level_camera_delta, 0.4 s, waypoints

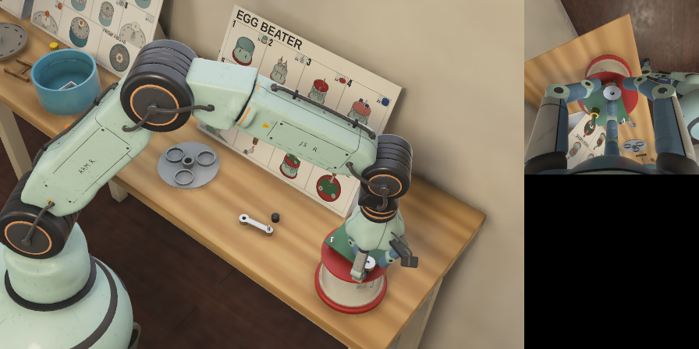R 183 1031 677, 0 100 -1, -100 0 0, 37, tips 0 -26 146, 24 14 146, -23 14 146. Base. Camera 1170, 0 76 65, 100 0 0

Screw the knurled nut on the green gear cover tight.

R499499500500434500501t500500501i501501501m499500500 B500500500
